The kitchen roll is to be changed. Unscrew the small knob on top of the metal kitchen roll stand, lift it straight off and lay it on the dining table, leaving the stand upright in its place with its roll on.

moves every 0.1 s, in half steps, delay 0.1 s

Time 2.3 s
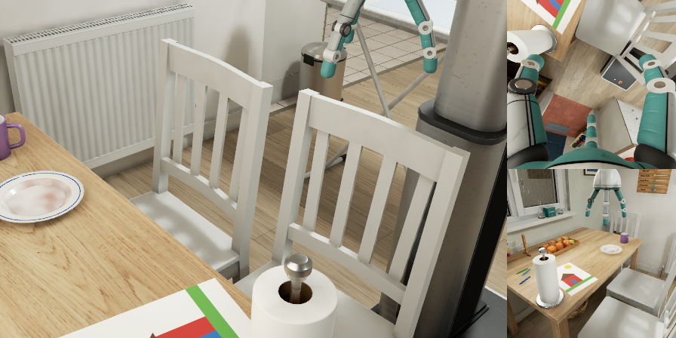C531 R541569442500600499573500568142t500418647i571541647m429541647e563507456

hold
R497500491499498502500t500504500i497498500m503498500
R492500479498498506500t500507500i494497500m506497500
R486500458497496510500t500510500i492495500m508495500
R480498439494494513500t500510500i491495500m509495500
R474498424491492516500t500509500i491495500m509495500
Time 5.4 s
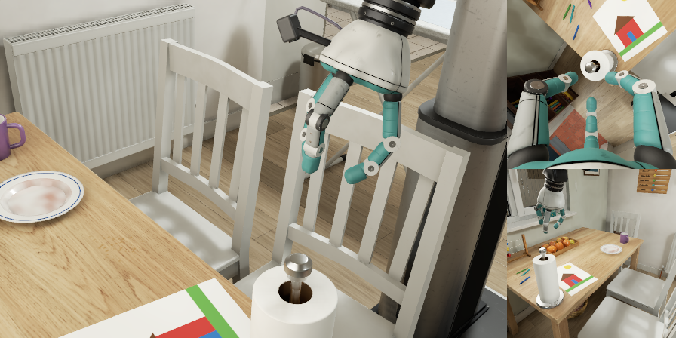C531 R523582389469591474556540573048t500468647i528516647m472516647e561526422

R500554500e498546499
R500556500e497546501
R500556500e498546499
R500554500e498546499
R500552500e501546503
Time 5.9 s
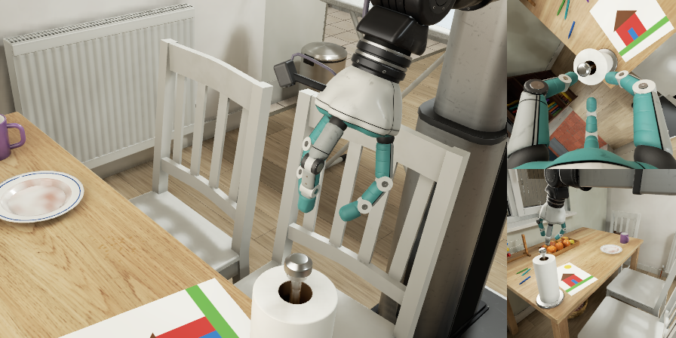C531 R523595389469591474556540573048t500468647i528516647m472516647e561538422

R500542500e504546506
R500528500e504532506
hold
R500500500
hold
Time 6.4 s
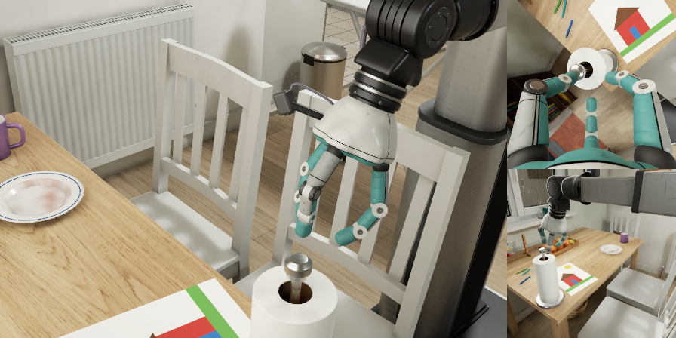C531 R523601389468591473556541572048t500468647i528516647m472516647e562545422

hold
hold
R497504495503500497500
R492508487504500493500
R484512478510498489500
R482514471513498485500
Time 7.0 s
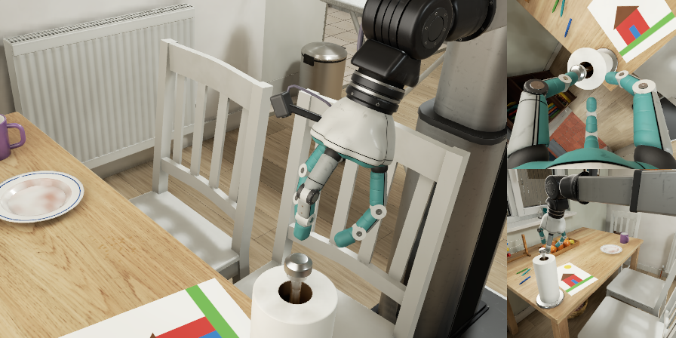C531 R522601388470592474556539573048t500468647i528516647m472516647e560545420

R479516468516498482500
R481516469517500480500
R483512475518500478500
R489508482518500478500
R492506491517500480500
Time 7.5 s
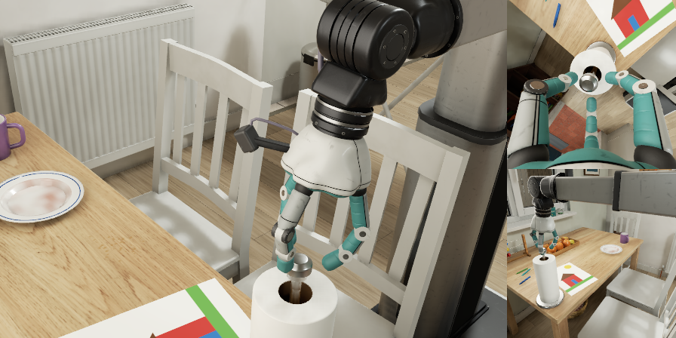C531 R518605381486598488560518578048t500468647i528516647m472516647e546545405

R497504497514500483500
R498502499511500487500
R500500500507500492500
R500500500504500495500
hold
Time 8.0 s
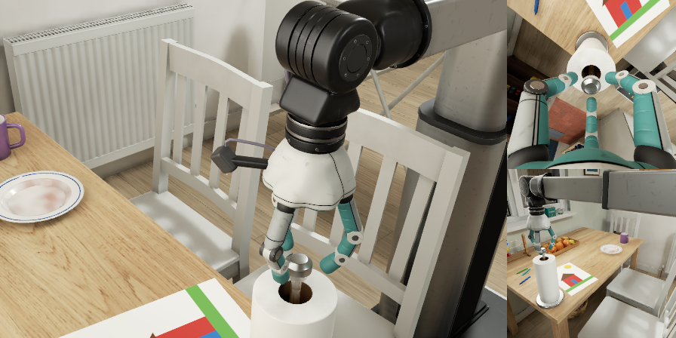C531 R517606380500600499561501579048t500468647i528516647m472516647e536545397

R500500500
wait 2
R500502500
R500504500
R500504500
hold
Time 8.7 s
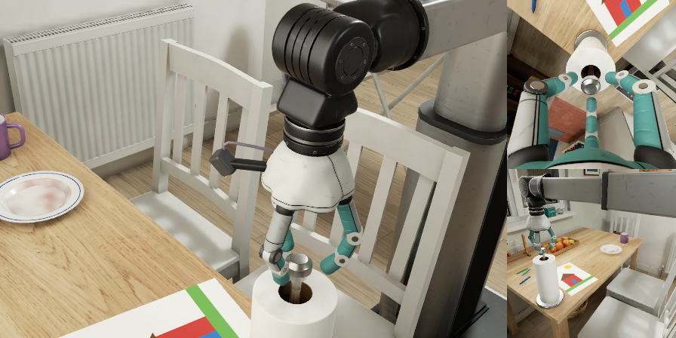C531 R517607380500600500561500579048t500468647i528516647m472516647e536545397

hold
R501500498t500502500i498499500m502499500
R503500499500498500500t500505500i495497500m505497500
Rt500508500i493496500m507496500
Rt500510500i491495500m509495500
Rt500506500i495497500m505497500
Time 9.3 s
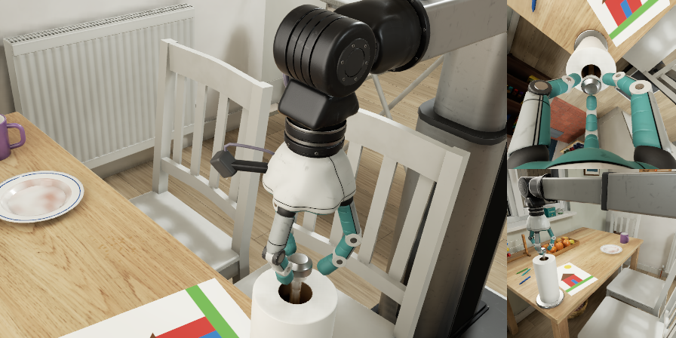C531 R518607380500600500561500580033t500476647i521512647m479512647e537545397

R500500500500496500500t500505500i495497500m505497500
R500500500500484500500t500505498i494496497m506497497
R500500500500466500500t500511495i487492493m513493493
R500500500500442500500t500514493i484490490m516491490
R500500500500422500500t500510495i488492493m512493493
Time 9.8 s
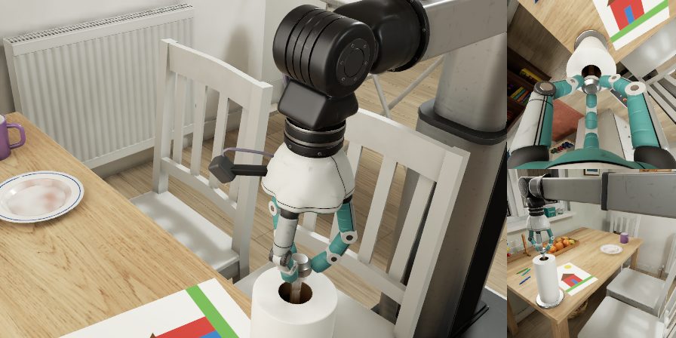C531 R517607380500600500540500592025t500479646i517511646m482510646e537545397

R500500500502406501500i489492494m511494494
R502500501502396501500t500510495i488491493m513493493
R502500501501390498500t500513494i485489491m516491491
R500498500501390498500t500516493i481487488m519488489
R500498500501390498500t500519491i477485485m522486486
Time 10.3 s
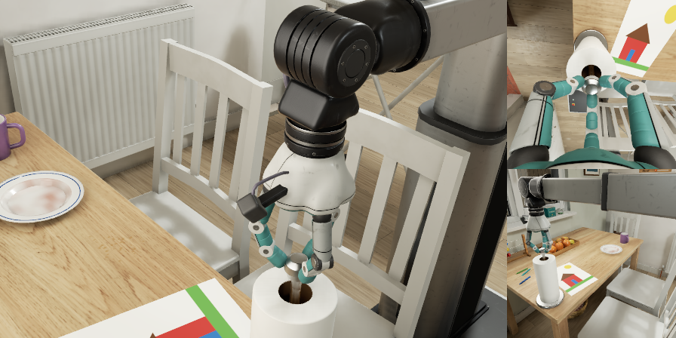C531 R517607380500600500459500591025t500479646i518511646m483511646e537546397

R501500498500390500500t500520490i476484484m523485485
R502500501500390500500
R502500501500390500500t500519490i477484485m523486485
R501500498503388499500
R503500499503388499500
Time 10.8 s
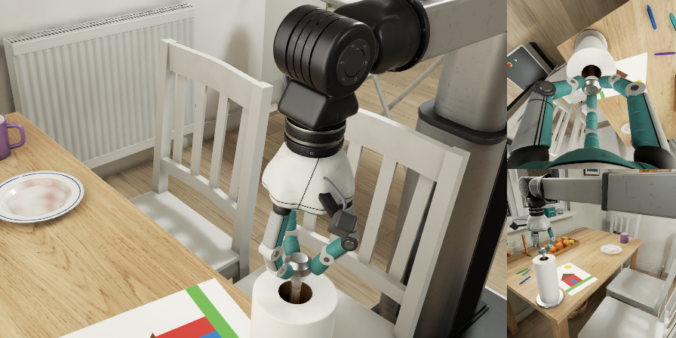C531 R517607380500600499401500516024t500480646i517511646m483511646e537546397

R502500501501390498500
R502500501500390500500
R502500501500390500500
R503500499503390499500i477483484m524485485
R503500499503390499500
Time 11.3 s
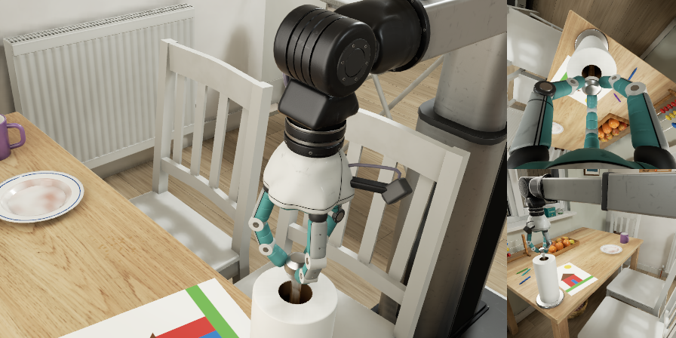C531 R517607380500600500441500419024t500480646i517511646m483511646e536546396

R502500501501390498500
R502500501501390498500t500520490i477483484m525485484
R502500501501390498500
R502500501500390500500
R502500501500390500500
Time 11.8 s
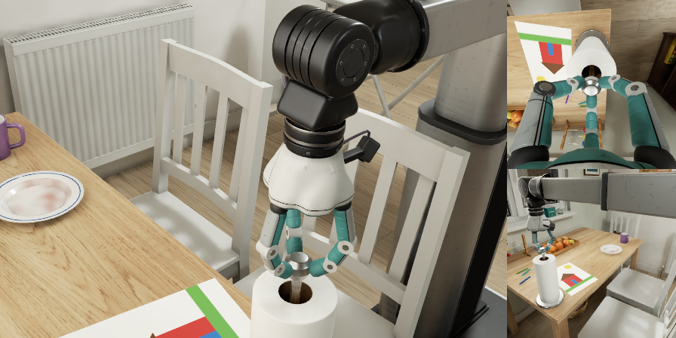C531 R517607380500600500526500404024t500480646i517511645m483510645e536546396

R502500501503388499500
R502500501503388499500
R502500501501390498500
R502500501501390498500
R500500500501390498500t500522489i476482484m525485484
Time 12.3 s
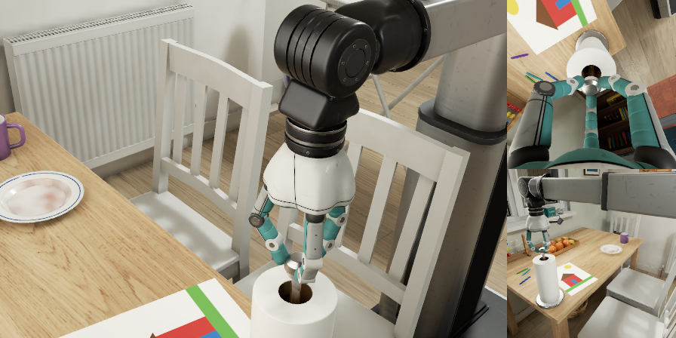C531 R518607380500600500595500470024t500480646i517510645m483510645e537546396

R500500500501392498500
R500502500501408498500
R500502500500428500500
R500502500500458500500
hold
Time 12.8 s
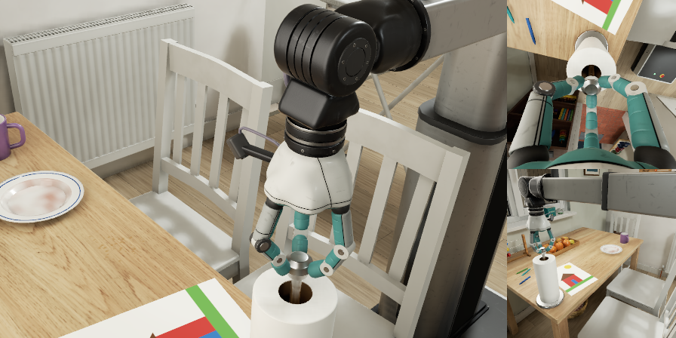C531 R518607380500600499588501548024t500480646i517510645m483510645e536546396

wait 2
Rt500511495i487490493m513492493
Rt500499500i499500500m501500500
Ri501500500m499500500
hold
R500500500t500499500i501500500m499500500
R500498500500506500500
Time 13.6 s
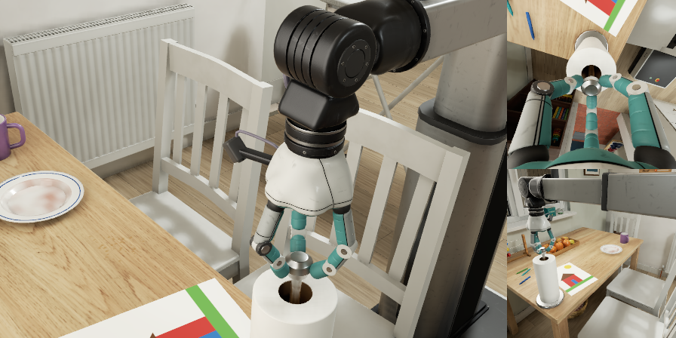C531 R518607380500600500586500551028t500477646i519511646m481511646e537546397

R500498500500520500500t500496500i504502500m496502500
R500500500500536500500t500494500i506504500m493504500
R500500500500560500500i506504500
R500500500500582500500i503502501m496502501
R500498500500600500500
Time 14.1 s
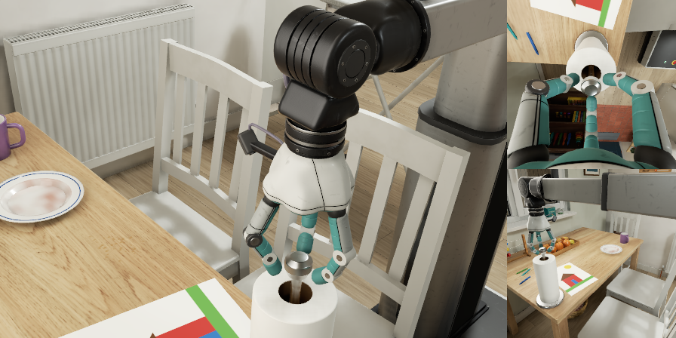C531 R518607380500600500599500511042t500470646i525515646m475515646e537546396

R500498500500610500500
R500500500499614502500
R500500500499614502500
R500500500500614500500
R500500500500614500500
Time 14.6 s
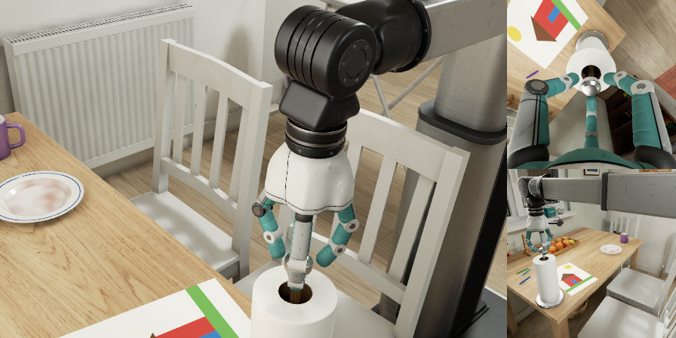C531 R518607379500600500570500428043t500470646i525515647m474515646e537546396

R500500500499616502500
R500500500499616502500
R500498500500616500500
R499500502500614500500
R500500500499614502500
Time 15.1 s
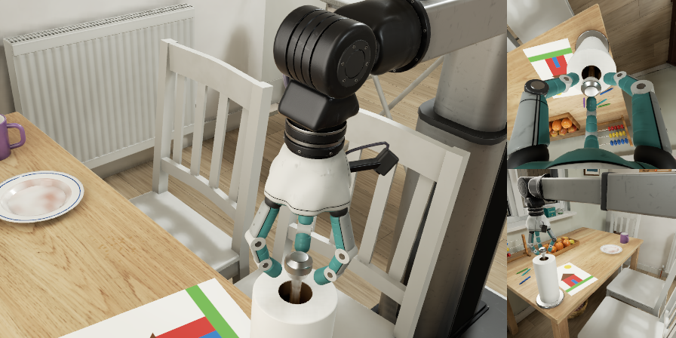C531 R518607380500600500464501407043t500470646i525515647m474515646e536545396

R500500500499614502500
R500498500497616501500
R500498500497616501500
R502500501499616502500
R500500500500612500500
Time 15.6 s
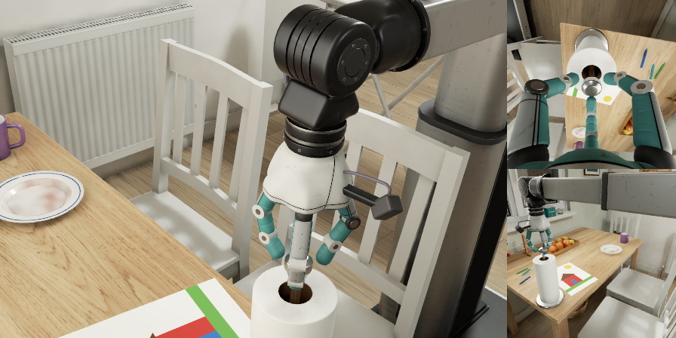C531 R518607380500600500401500484043t500470646i525515647m474515646e537545396

R500500500500596500500
R499500502500574500500
R502500501500542500500
R500500500500516500500
hold
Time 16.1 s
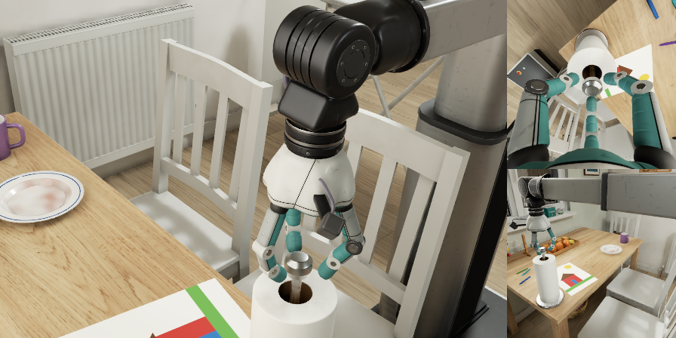C531 R518607380500600500408500539043t500470646i525515647m474515646e536546396

hold
Ri498499500m501499500
Rt500504501i495497500m504498500
Rt500507501m507496500
R500500500500498500500t500510500i495497500m509495500
Rt500505500i495497500m504498500
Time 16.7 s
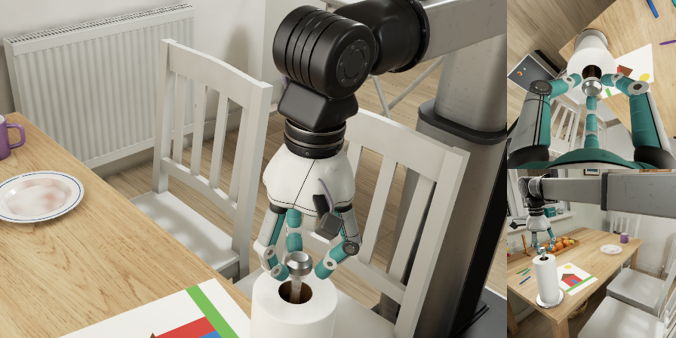C531 R518607380500600500408500538031t500477647i521512647m480511647e536546396

R500498500500496500500t500503500i499499500m502499500
R500500500500484500500t500508496i488493494m510494494
R500500500500466500500t500516492i480488488m520489488
R500500500500440500500t500513494i483490491m517491491
R500498500500418500500
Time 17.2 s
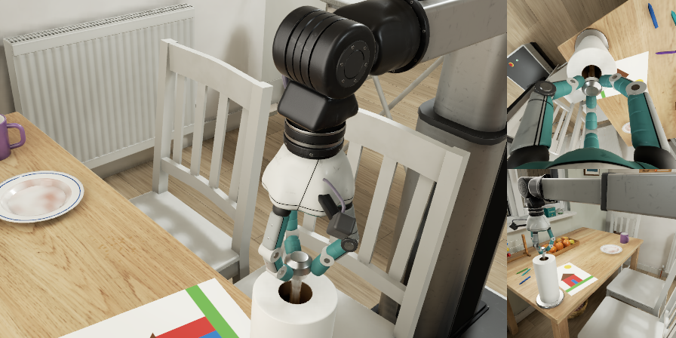C531 R517607380500600500402500521026t500480646i519511646m482510646e536546396

R500498500500400500500t500514493i481489489m519490489
R500500500501390498500t500516492i478488487m522488487
R500500500501386498500t500518490i476486485m524487485
R500500500501386498500t500519490i475486484m526486484
R500498500500386500500i474485484
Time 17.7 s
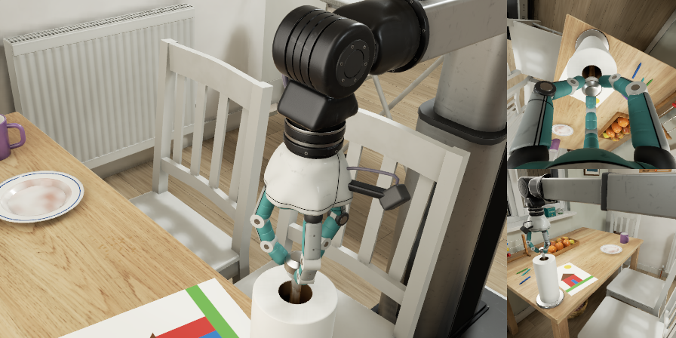C531 R517607380500600500432500427025t500481645i518511646m482510646e536546396

R501500498500386500500t500520490i474485483m527486483
R503500499500384500500
R503500499501384498500
R501500498503384499500
R501500498503386499500
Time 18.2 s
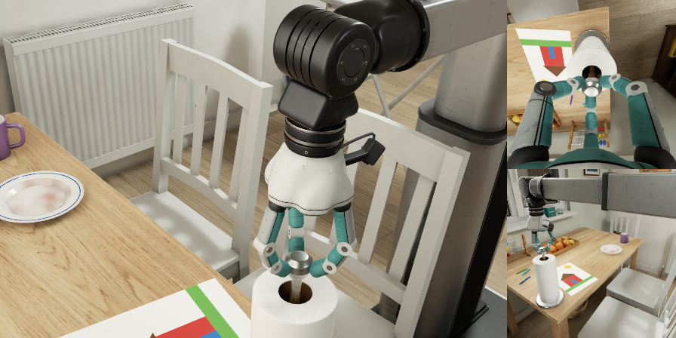C531 R517607380500600500519500402024t500481645i518511646m481509646e537546397

R503500499501386498500
R502500501501384498500
R503500499501384498500
R503500499501384498500
R503500499501384498500i475485484m528488483
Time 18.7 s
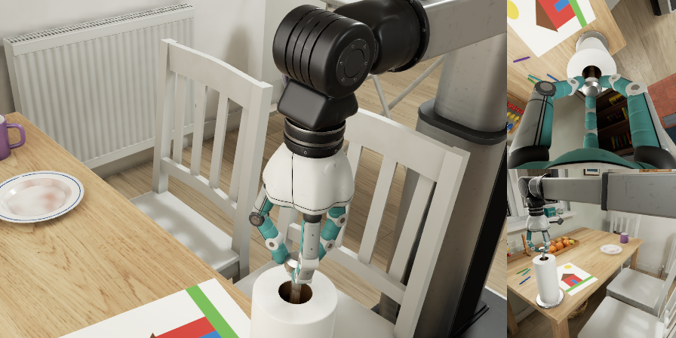C531 R517607380500600500597500477024t500480646i518511646m481509646e536546396

R502500501501388498500
R502500501500404500500
R502500501500426500500
R502500501501456498500t500520489i473485483m528487483
hold
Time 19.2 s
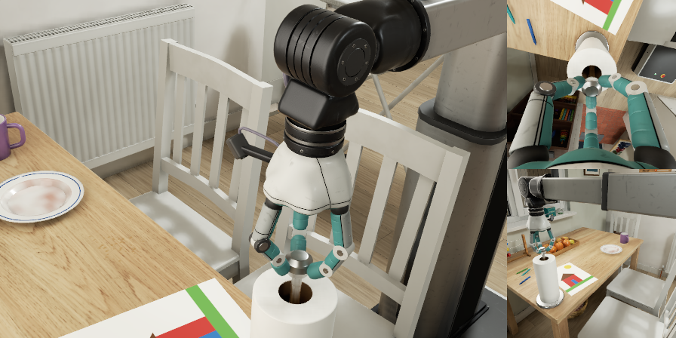C531 R517607379499600499588501548024t500480646i518510646m482510645e537546397

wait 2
Rt500511495i485492493m515493493
Rt500500501i499500500m501500500
R502500501502502501500t500499500i501500500m500501500
Rm500501500
R502500501500504500500t500500499i500500499m500501500
R502498501500506500500i500501500
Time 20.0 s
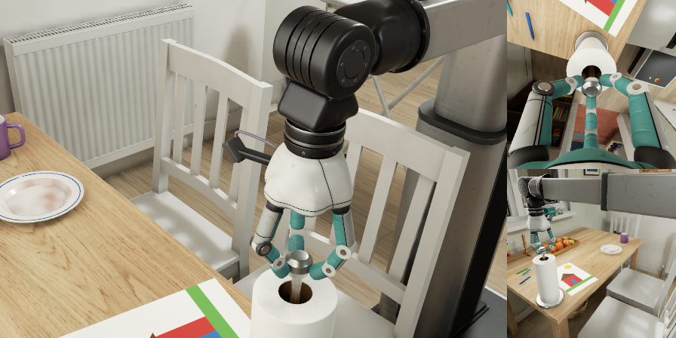C531 R517607379500600500586500551029t500478646i521511646m480511646e537546396

R502498501500518500500t500496500i503503500m496502500
R502498501500534500500t500493500i505504500m494504500
R500500500500560500500t500493500
R500500500500582500500t500496501
R500500500499598502500t500499501i501501501
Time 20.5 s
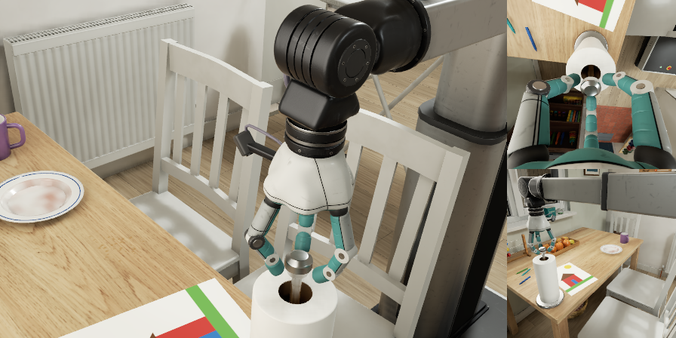C531 R518607380500600500598500519042t500471646i525514646m475514646e536545396

R500500500499608502500m500500501
R500500500499614502500
R500500500500616500500
R500500500500616500500
R500500500499616502500
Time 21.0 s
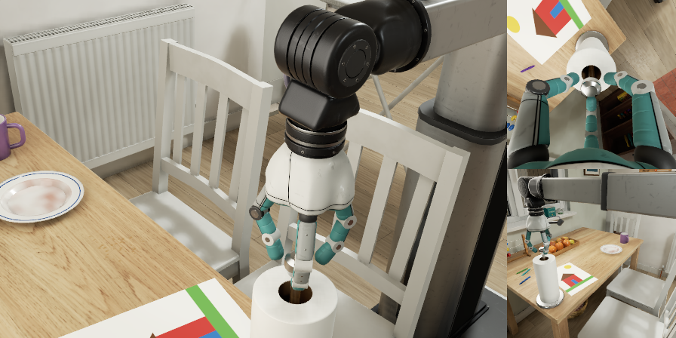C531 R518607380500600500570500428043t500470647i526515647m474515647e536545396

R500500500499616502500
R500500500497614501500
R500500500497614501500
R500500500500616500500
R500500500500616500500
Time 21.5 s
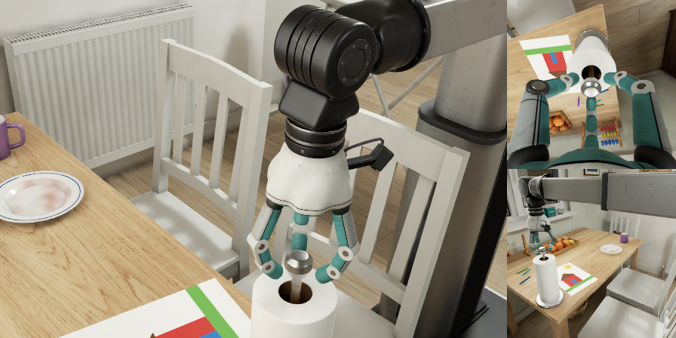C531 R518607380500600500473500404043t500470647i526515647m474515647e537545396

R500500500500616500500
R500500500499614502500
R500500500499612502500
R500500500499596502500
R500500500498576499500
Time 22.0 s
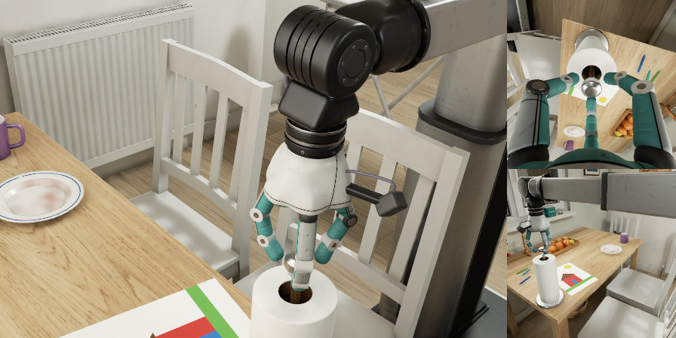C531 R518607379500600500404500472043t500470647i526515647m474515647e537545396

R500500500498544499500
R500500500500516500500
hold
R502500501
hold
